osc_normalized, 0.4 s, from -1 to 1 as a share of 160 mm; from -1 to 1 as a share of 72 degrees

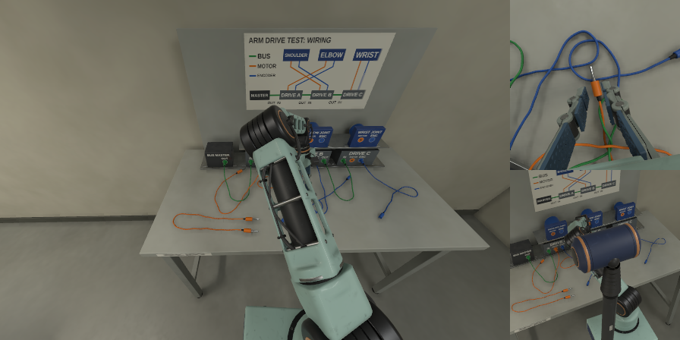R 552 -61 62, -24 -21 -95, -65 76 -1, 25. Base. Camera 2 138 663, 74 3 -67, 4 -100 0

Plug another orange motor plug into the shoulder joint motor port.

[0.001, 0.003, -0.182, 0.000, 0.000, 0.008, 0.64, -0.002, 0.000, 0.000]
